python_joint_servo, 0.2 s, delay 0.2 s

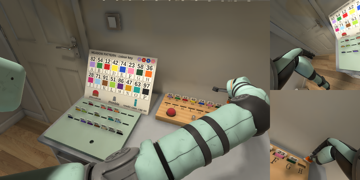R joints 61 105 -84 63 -87 23 -148, 464 -784 102, 19 -10 -98, 62 -76 20, 0, tips 13 35 104, 14 43 105, 5 38 53. L joints 149 70 -95 121 -114 103 -123, 446 123 344, 0 0 -100, -98 -19 0, 81, tips 13 10 103, 18 -89 104, 3 -90 105. Torso joints 163. Base. Camera -72 -242 639, 80 -12 -59, -18 -98 -5
right.servo_j([1.064, 1.838, -1.472, 1.096, -1.527, 0.397, -2.585])
right.gripper.move(0.000)
right.move_thumb(0.013, 0.035, 0.104)
right.move_index(0.014, 0.043, 0.105)
right.move_middle(0.005, 0.038, 0.053)
left.servo_j([2.595, 1.224, -1.653, 2.114, -1.998, 1.793, -2.139])
left.gripper.move(0.081)
left.move_thumb(0.013, 0.010, 0.103)
left.move_index(0.018, -0.089, 0.104)
left.move_middle(0.003, -0.090, 0.105)
torso.move(0.163)
base.move(0.000, 0.000, 0.000)

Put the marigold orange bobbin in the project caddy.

right.servo_j([1.190, 1.821, -1.624, 1.070, -1.436, 0.377, -2.706])
right.move_thumb(0.018, 0.049, 0.097)
right.move_index(0.017, 0.030, 0.099)
right.move_middle(0.005, 0.037, 0.053)
left.servo_j([2.594, 1.224, -1.653, 2.115, -1.999, 1.793, -2.138])
